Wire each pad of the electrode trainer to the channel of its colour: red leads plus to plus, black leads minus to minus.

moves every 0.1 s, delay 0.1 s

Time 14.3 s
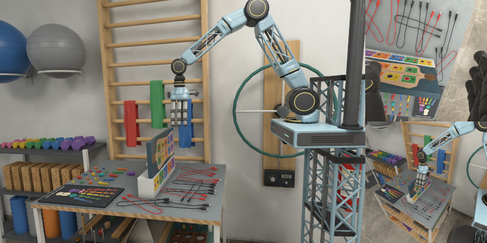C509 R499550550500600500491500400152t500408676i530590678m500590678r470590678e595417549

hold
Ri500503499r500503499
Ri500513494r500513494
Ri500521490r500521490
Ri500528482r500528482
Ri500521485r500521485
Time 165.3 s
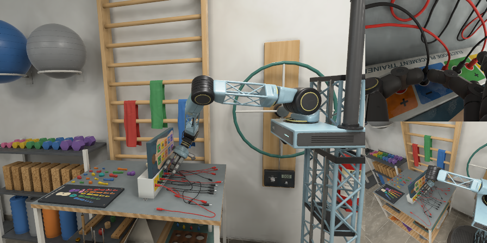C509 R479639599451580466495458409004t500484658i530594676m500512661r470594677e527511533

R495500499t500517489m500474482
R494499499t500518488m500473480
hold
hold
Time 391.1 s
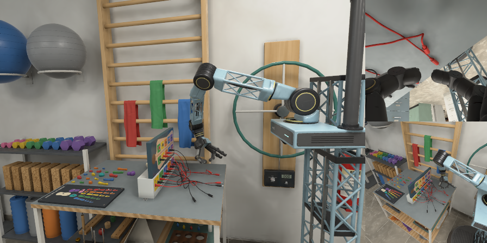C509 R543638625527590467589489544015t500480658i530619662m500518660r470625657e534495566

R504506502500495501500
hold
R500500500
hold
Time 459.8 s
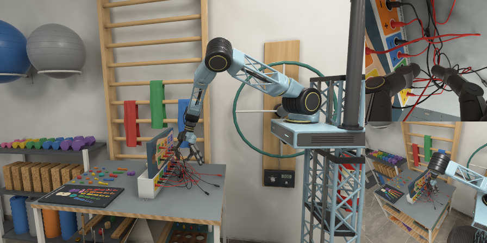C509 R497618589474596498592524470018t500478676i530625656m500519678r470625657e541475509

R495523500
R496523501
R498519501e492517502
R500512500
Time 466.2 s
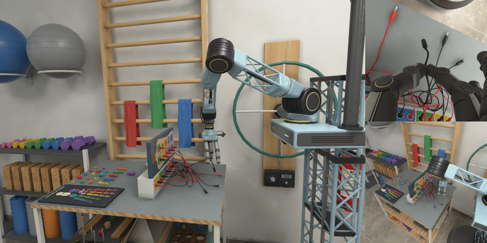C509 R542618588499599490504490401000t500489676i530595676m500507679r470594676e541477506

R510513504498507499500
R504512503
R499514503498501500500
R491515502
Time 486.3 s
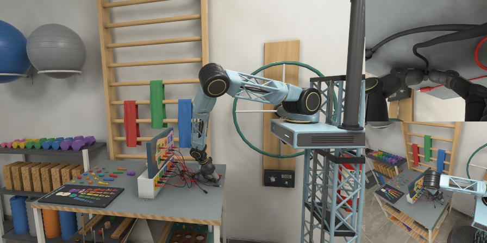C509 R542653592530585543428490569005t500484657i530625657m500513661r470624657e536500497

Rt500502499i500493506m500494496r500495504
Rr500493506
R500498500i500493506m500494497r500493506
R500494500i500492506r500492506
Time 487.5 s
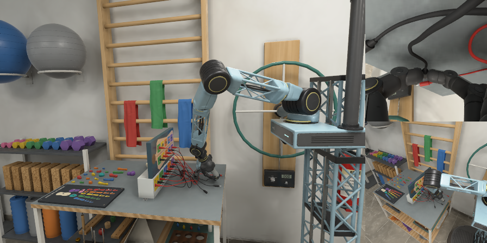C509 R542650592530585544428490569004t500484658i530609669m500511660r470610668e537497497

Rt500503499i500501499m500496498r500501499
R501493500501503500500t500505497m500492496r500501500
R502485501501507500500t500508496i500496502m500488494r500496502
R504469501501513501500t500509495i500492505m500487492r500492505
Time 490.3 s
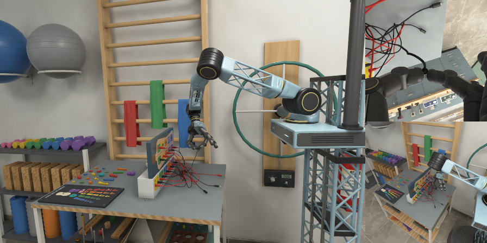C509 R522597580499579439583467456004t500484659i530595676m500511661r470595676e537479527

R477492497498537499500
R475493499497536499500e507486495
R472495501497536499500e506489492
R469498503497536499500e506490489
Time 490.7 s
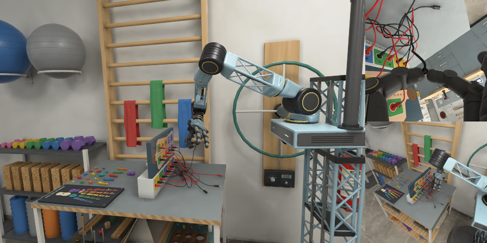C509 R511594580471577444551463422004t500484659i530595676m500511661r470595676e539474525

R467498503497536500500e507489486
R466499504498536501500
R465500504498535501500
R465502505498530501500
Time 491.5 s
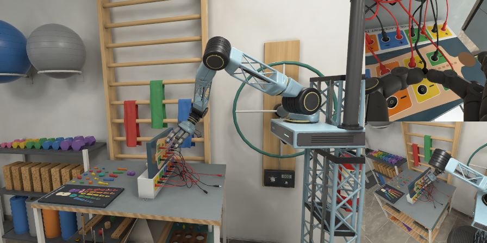C509 R486595584440575472488457410004t500484659i530595676m500511661r470595676e543470515

R496501501501501501500t500518487i500499501m500474482
Rt500515490i500496502m500479487r500497501
Rt500512492i500494503m500484490r500495502
Rt500510493i500496501m500487492r500497502
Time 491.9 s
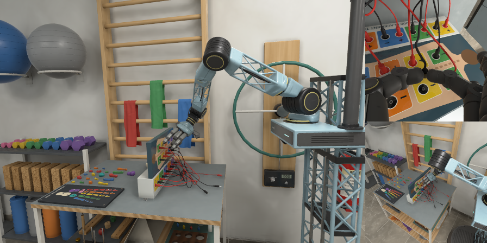C509 R484595584439575473487458410004t500484659i530594677m500511661r470593676e542471514

R500501501i500499500r500500501
Ri500502499r500502499
R497497503500501504500
R493491509501503509500
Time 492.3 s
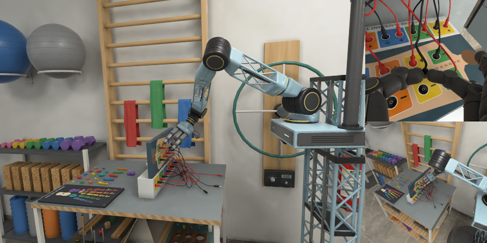C509 R484595584439575473488458410004t500484659i530592677m500511661r470592677e542471514

R491491510501503510500i500502499r500502499
R491494507
R491499503500501502500
R493500501
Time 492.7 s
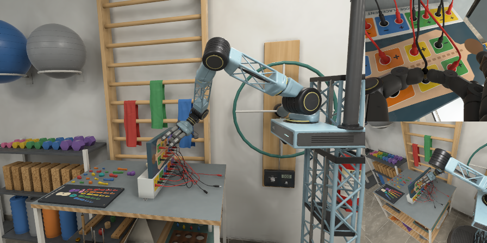C509 R480592588431568476489457410004t500484659i530594677m500511661r470594676e542470517

R496500500
hold
hold
hold
R498500500
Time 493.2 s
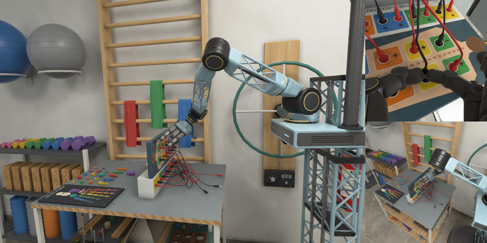C509 R479592588431568476489457410004t500484659i530594676m500511661r470594676e542471517

R495500500
R494500500
R495500501
Rt500511493m500484491
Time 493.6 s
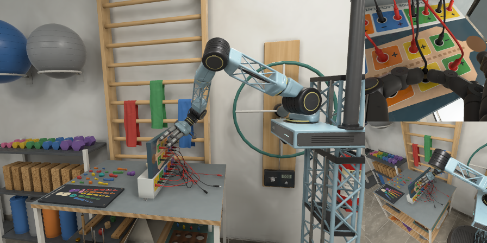C509 R478592588431568476489457410004t500484659i530594676m500511660r470594676e542471517

Rt500513492m500481489
Rt500514491m500478487
Rt500516489m500476484
Rt500517488m500474482
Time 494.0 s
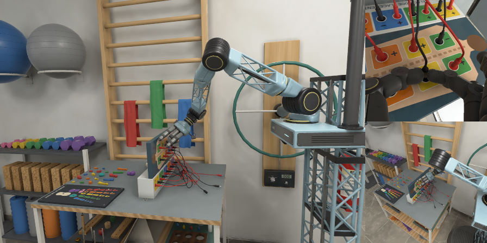C509 R477592588431568476489457410004t500484659i530594676m500511661r470594676e542471517

Rt500518487m500473480
R498500500500499500500
R498501501500498500500
hold
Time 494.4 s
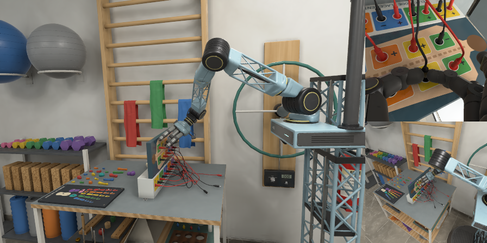C509 R477592588431568475490457410004t500484659i530594676m500511661r470594676e541471518

hold
hold
R498500499500500501500
R498500499500499501500e499503497
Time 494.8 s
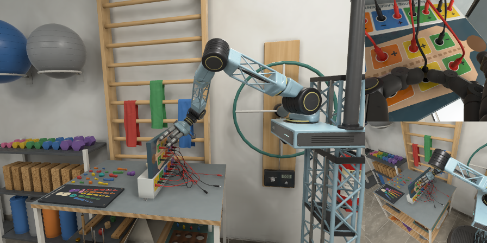C509 R477592588431568475490457410004t500484659i530594676m500511661r470594676e541471518

R498499498501498501500
R497499497501497501500
R497499496500497502500
R497499497
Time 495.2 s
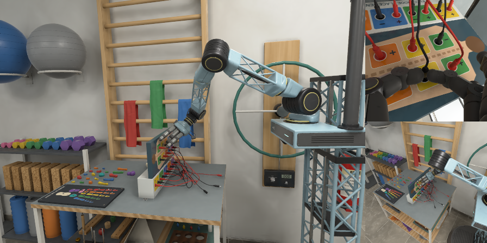C509 R477592587431567474494458409004t500484659i530594676m500511661r470594676e541472518

R495499498500498501500
R494499498
R493500499
R494501500
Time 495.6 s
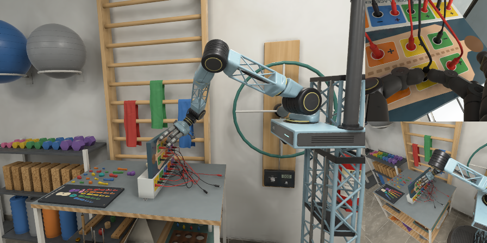C509 R475592587431567473495458409004t500485657i530594676m500512662r470594676e541473518

R494500499t500517490m500471478
R495501499
hold
hold
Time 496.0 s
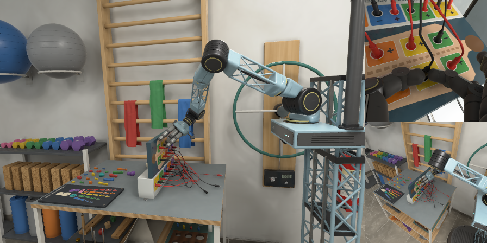C509 R475592587431567473495458409003t500486656i530594676m500513662r470594676e541473518

Rt500508496m500483490
Rt500499500m500499500
Rm500501500
Rt500499500
Rt500499500m500502500
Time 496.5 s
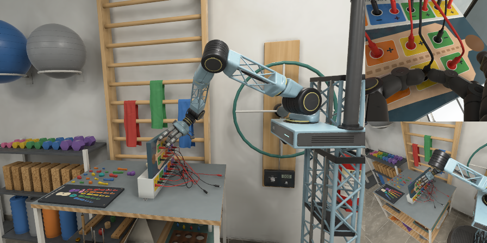C509 R475592587431566473496458409004t500485656i530594676m500512662r470594676e541473518

Rt500498500m500502500
Rt500494500i500502499m500506500r500502499
Rt500493501i500515492m500506499r500512494
Rt500496501i500517491m500504498r500524486
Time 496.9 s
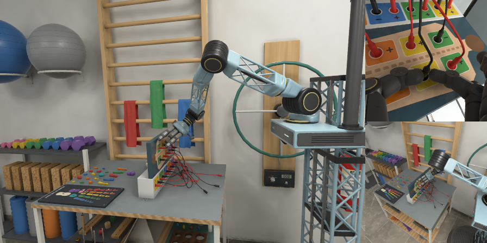C509 R474592587430566472496458409011t500482656i530595676m500516662r470595676e540473519

Rt500499501i500517490m500501498r500524485
R502501499500500496500t500501501i500515490m500499499r500521485
R506502498500497491500i500513490r500511492
R509502497499496486500i500511492r500505496
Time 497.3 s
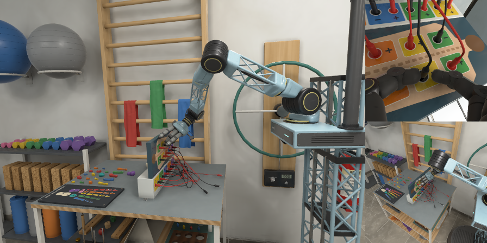C509 R474593587433568472495458409016t500479657i530616664m500518660r470622659e541473518

R510503497499495484500
R508503498499496487500i500504497r500500499
R503504499r500502498
R500503500r500503497
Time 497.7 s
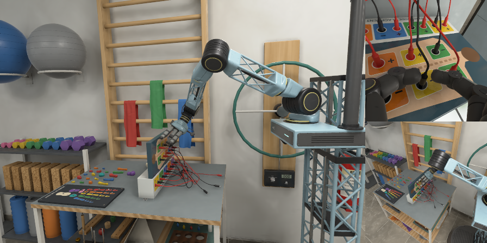C509 R478594585447578468493458410015t500480658i530624657m500518660r470623659e541472517

Rr500505496
hold
Rt500503500m500496500r500502498
Rt500505500m500495500
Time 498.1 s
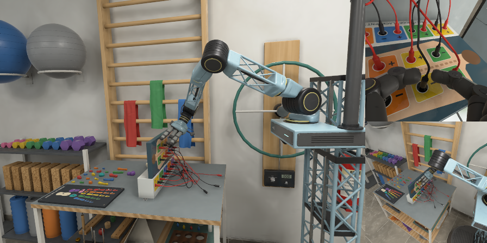C509 R478595585448579467493458410015t500480658i530625657m500518660r470625657e541473518

Rm500495500
Rt500504500m500495500
Rt500504500m500495500
Rm500495500
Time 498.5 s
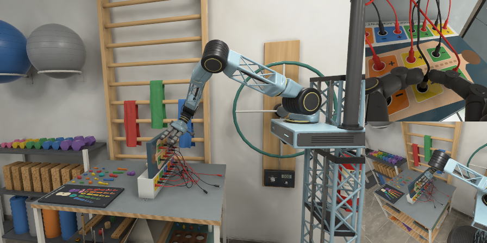C509 R478595585448579467493458410004t500485658i530625657m500512660r470624657e541473518

Rt500502498i500499501m500494497
Rt500510493i500496503m500482488r500495505
Rt500517488i500493506m500472479r500493506
Rt500519487i500492507m500470477r500493506
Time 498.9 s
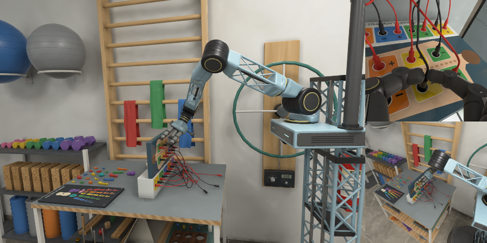C509 R478595585448579467493458410000t500486657i530622659m500509660r470623659e541473518

R499499501i500492506m500471478r500492506
R496498501t500518489i500492506r500492506
R493498501i500492506m500472479r500492506
R489498502i500492505r500492505e498504499
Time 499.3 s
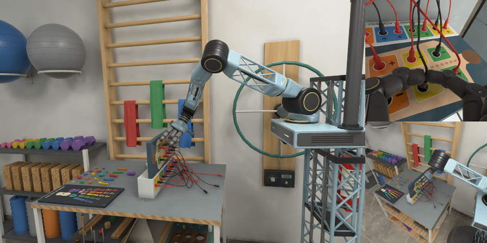C509 R478594586448579467493458410000t500487656i530614666m500509659r470614665e541473518

R486499502i500492505r500492505
R485499502i500496503
R484498501i500495503r500493504
R484498501
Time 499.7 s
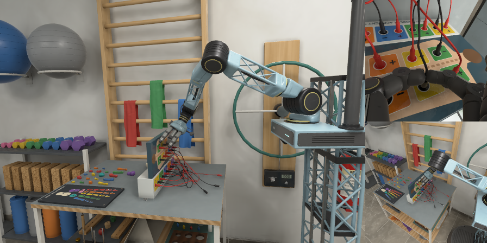C509 R477594586448579467492458410000t500487656i530606671m500509658r470605671e540474518

R487498501i500501499
R492498500r500496502
R496499499
R499499499
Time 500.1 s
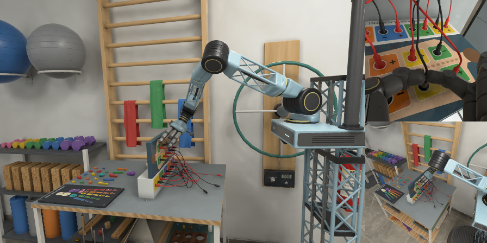C509 R477594586448579468492458410000t500487656i530601674m500509658r470599675e540473518

R500499499
hold
Rr500498500
R499499500
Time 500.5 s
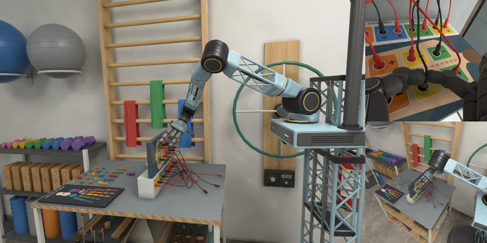C509 R478594586448579467493458410000t500487656i530603674m500509659r470597675e540473518

hold
Rm500472480r500499501
Rt500512493m500480486r500506497
Rt500502498i500513491m500495496r500516491
Rt500494501i500521484m500507501r500517490
Rt500493501m500509501r500521486
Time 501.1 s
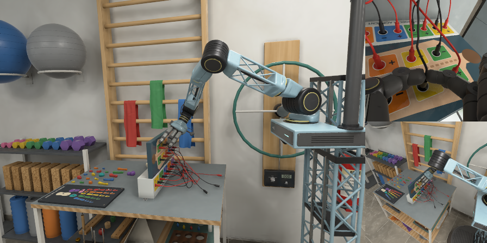C509 R478594586448579467493458410000t500486656i530606671m500510659r470605671e541473518

Rt500493502i500514489m500509501r500517488
Rt500496501
Rt500499501i500508493m500501501
Ri500504496m500499500
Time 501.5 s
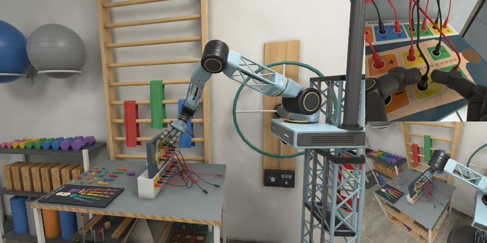C509 R477594586448579467493458410016t500480658i530622660m500519660r470624658e541473518

R502498500i500502498
R503497499
R502499499
R500502500
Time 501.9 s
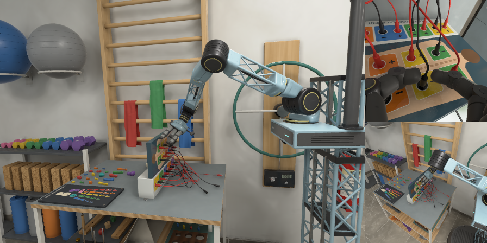C509 R478594586448579467493458410014t500480658i530625657m500518660r470625657e541472517

hold
hold
hold
Rt500503500m500496500
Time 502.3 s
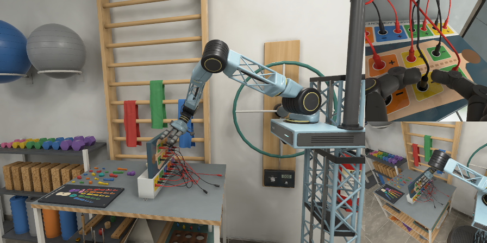C509 R478594586448579467493458410014t500480658i530625657m500518660r470625657e541473518

Rt500505500m500495500
Rm500495500
Rt500505500m500495500
Rt500504500m500495500
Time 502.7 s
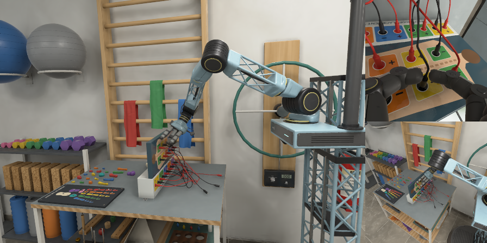C509 R478594586448579467493458410006t500484658i530625657m500513660r470625657e541473518

Rt500504500m500495500
Rt500503498i500499501m500494497r500499501
Rt500511492i500494505m500481488r500496504
Rt500518487i500493506m500471479r500493506
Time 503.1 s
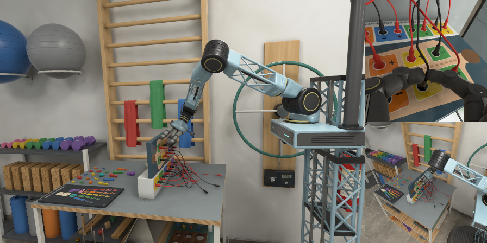C509 R478594586448579467493458410002t500486659i530625657m500511661r470625657e541473518

Rt500520486i500493506m500470477r500492507
R498500500i500492506r500490508
R496500500i500492506r500493505
R493499501i500492506r500494504
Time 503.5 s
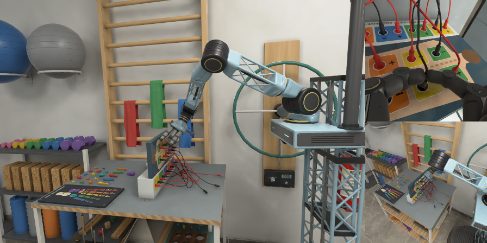C509 R478594586448579467493458410000t500487657i530617663m500509659r470615665e541473518

R489499502i500492505r500496503
R487499502i500492505m500471479r500495503
R485499502
R488499502i500493504r500498501
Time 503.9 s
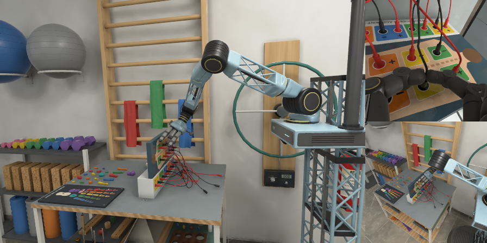C509 R476595586449579467492458410000t500488656i530606671m500509659r470608670e540474518

R487498502t500518488i500494503r500497502
R490498501r500496502e498504498
R495498500i500496502r500496502
R499499500i500496502r500498501
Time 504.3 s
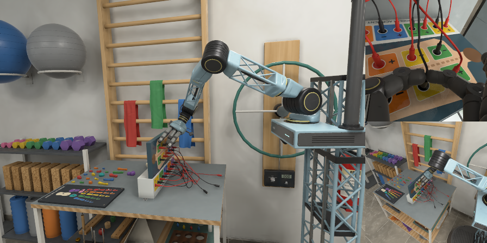C509 R476594586448579468492458410000t500488656i530599674m500509658r470603673e540474517

R502499499r500498501
R503499499i500497501r500497501
hold
hold
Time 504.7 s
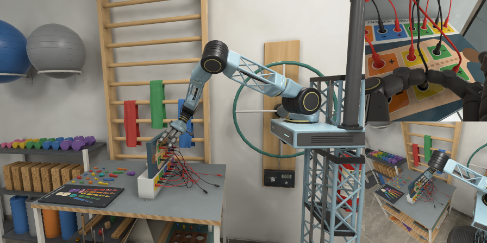C509 R477594586448579467493458410000t500487657i530595676m500509659r470599675e540474517

Rt500518488r500498501
Rt500513492i500507496m500479486r500505497
Rt500501498i500517491m500496496r500516490
Rt500493501i500522487m500508501r500521486
Rt500492501i500522485m500510501r500516489
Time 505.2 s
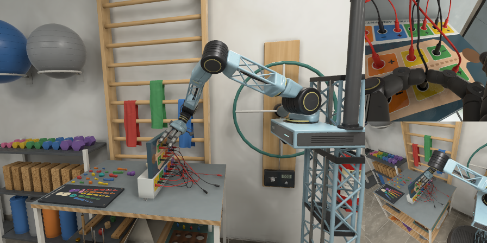C509 R477594586448579467493458410000t500486657i530605671m500510659r470607670e540474517

Rt500492501i500515489m500510501r500512491
Rt500495500i500509492m500506500r500507494
Rt500498500m500501500r500506496
R502499500t500501500
